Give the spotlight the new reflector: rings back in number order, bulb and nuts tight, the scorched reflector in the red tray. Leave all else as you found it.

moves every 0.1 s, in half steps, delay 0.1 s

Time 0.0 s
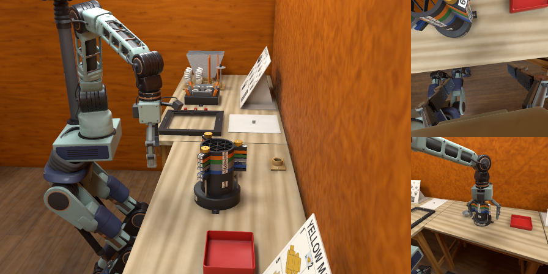C523 R464634525500600500506500400138e409538588

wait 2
R500502500
Re502490496
Re503482495
Re503478493
Re502478490
Re502474490
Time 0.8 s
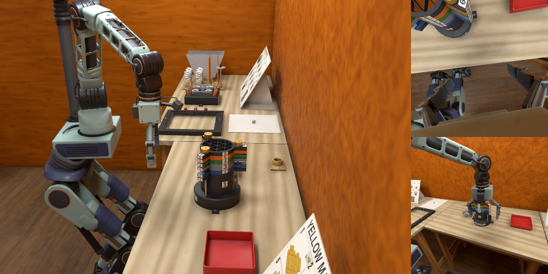C523 R464634525500600500506500400138e409535587

Re505472489
Re505470489
Re506470487
R500502500e507468486
Re507468486
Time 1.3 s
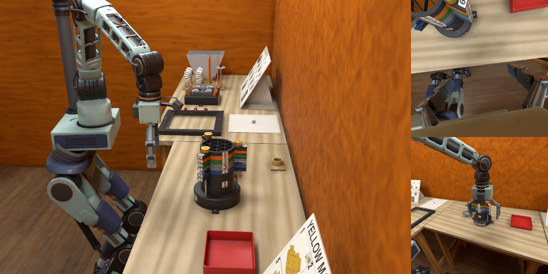C523 R464634525499600500506500400138e411528584

Re505470485
R500500500e507470486
Re507470486
Re508470484
Re508470484
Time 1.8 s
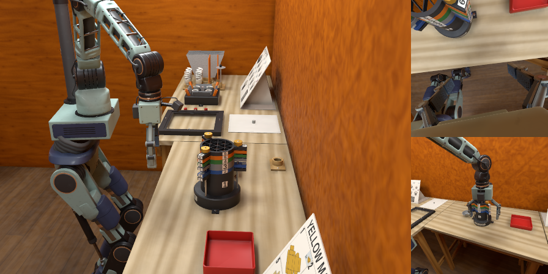C523 R464634525499600500506500400138e412519580

Re508472484
Re507476486
R500498500e505480489
Re503486493
hold
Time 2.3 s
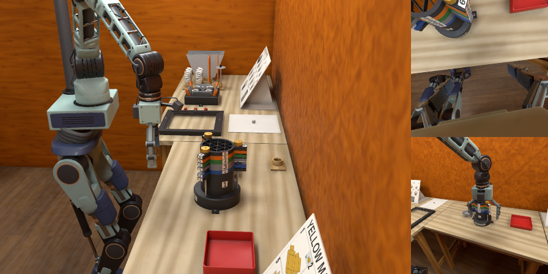C523 R464634525499600500506500400138e414513576

Re504492497
hold
hold
hold
hold
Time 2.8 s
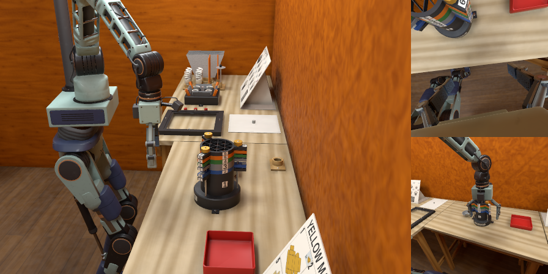C523 R464634525499600500506500400138e415511575

hold
B501497499
B504491496
R501500498 B507485493
B509479490
B511474487
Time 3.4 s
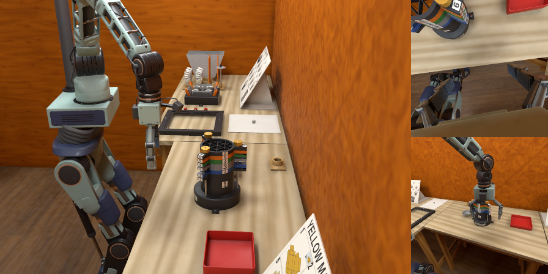C523 R465634521500600500505500400138e416511571

B513469486
B515466484
B515465483
B515465483
B514466484
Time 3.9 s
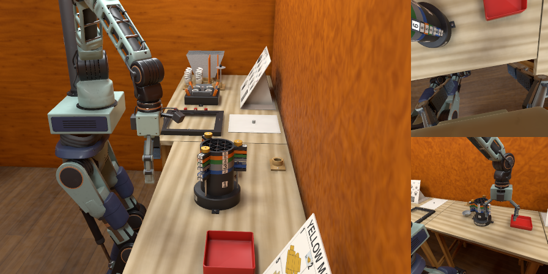C523 R467634500499600500500500400138e421511554

B513469486
B512473487
B510478489
B507484492
B504489495
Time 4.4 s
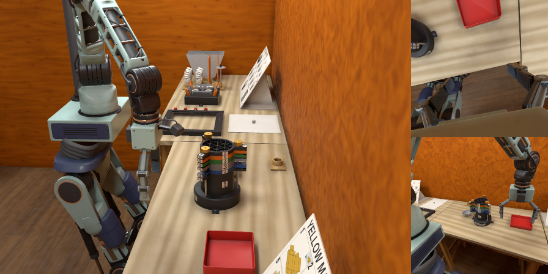C523 R468634480499600500494500400138e425511536

hold
hold
hold
hold
hold
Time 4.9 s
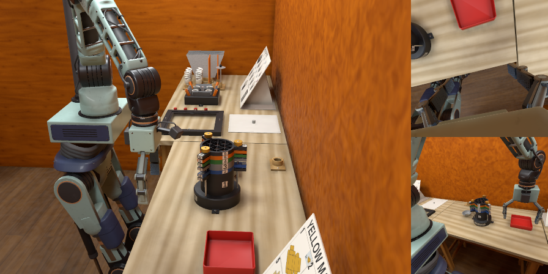C523 R468633477500600500494500400138e425511533

hold
hold
R505490504500502500500
R507480512500510500500
R517470525500530500500
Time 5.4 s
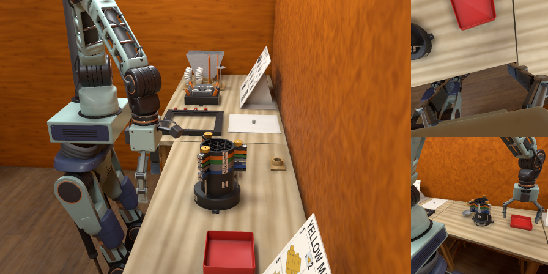C523 R468632478500600500492500400138e425511534

R526468539501552498460
R532468546500570500460
R532472550500580500460
R535474552500584500460
R534476549502584501460
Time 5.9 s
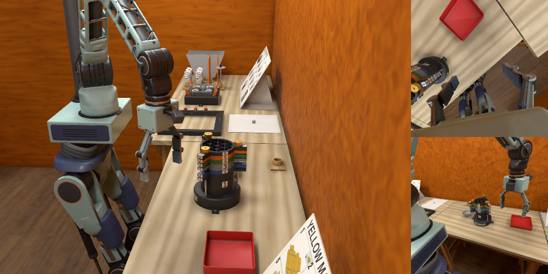C523 R476624489500600500438500421111e429505544

R534478549503586499460
R534480551501586498460
R535480552500584500469
R535482552502584501500
R537484553502586501500
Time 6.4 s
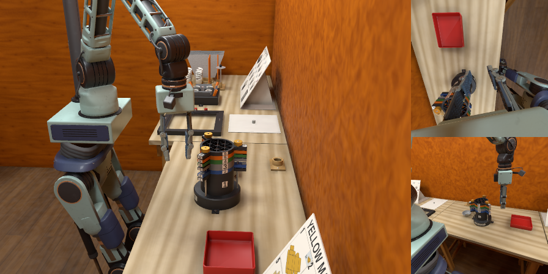C523 R485618502500600500401500489043e434501556

R535484552501586498500e505492527
R536484554501584498500e503494526
R535486552500584500500e508496526
R536490554502586501500
R536492554503586499500
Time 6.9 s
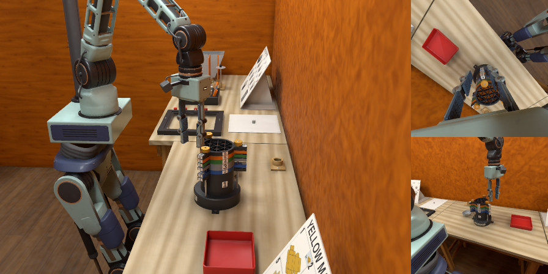C523 R495614517500600499422500563044e436499564

R535496552501576498500
R534500549500562500500
R525508536500538500500
R514514522500518500500
R505512509
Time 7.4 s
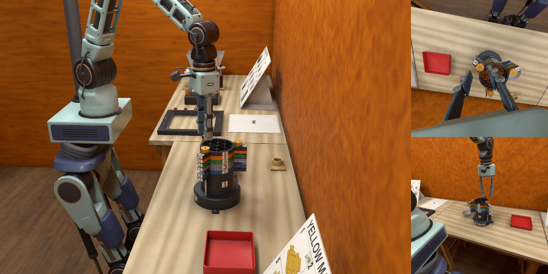C523 R504614529500600499467501594044e440499569

hold
hold
hold
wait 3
R500510500500502500500
R499522497
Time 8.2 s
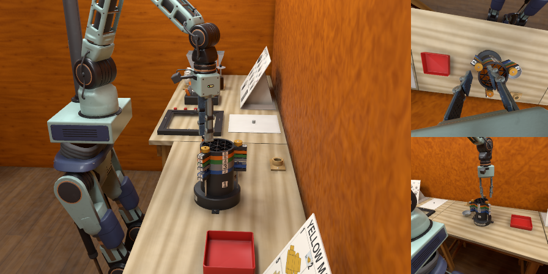C523 R504616529500600499468501595044e440499569

R498536495
R498542495
R497538496
R498526499
R500512500501500498500
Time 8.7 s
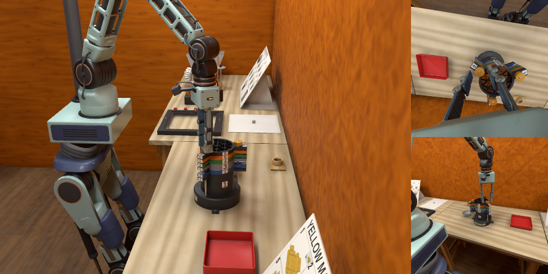C523 R503625528500600500468500595044e444501567

hold
R500500500
R500500500500500500471
hold
R500500500
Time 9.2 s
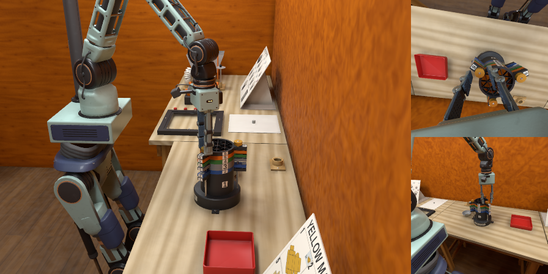C523 R503626528500600500468500595041e445501566

hold
hold
hold
hold
hold
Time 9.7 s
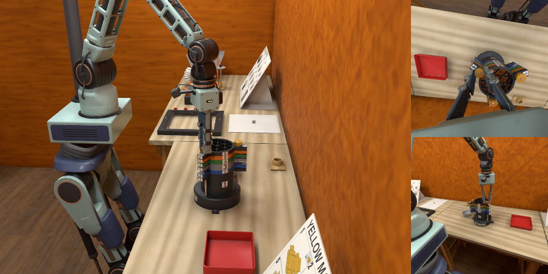C523 R503626528500600500468500595024e445501566

R501500498498454499500
R501500498497406501500
R501500498497386501500
R501500498498384499500e486500478
R501500498500384500500
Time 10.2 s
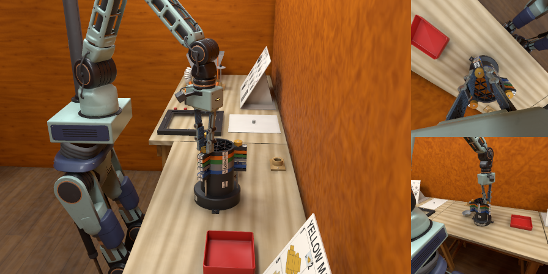C523 R503626528500600500416500555024e444501564

R501500498500386500500
R501500498498386499500
R501500498498386499500
R501500498498384499500
R501500498500386500500e485504475
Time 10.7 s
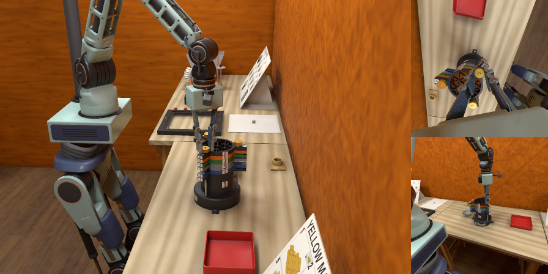C523 R503626528500600500412500453024e441502559

R501500498498386499500
R501498498498384499500
R501498498497384501500
R501498498497384501500
R501498498498388499500e485508471
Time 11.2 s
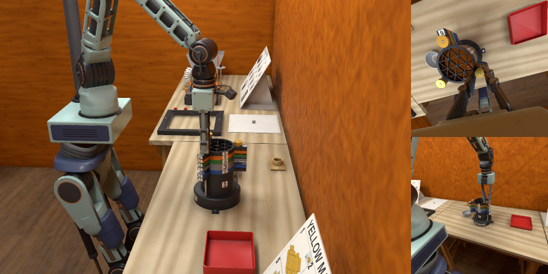C523 R503626529500600500499500400024e437503553

R501498498498384499500
R501498498498384499500
R501498498498384499500
R501498498498386499500
R501498498498386499500e480514467
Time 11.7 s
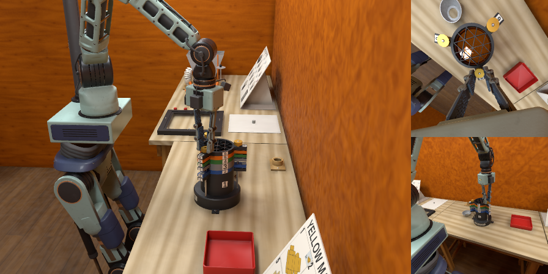C523 R503626529500600500588500452024e433505545

R501498498498386499500
R499498497498386499500
R499498497498386499500
R499498497498394499500
R501498498498432499500e487516472
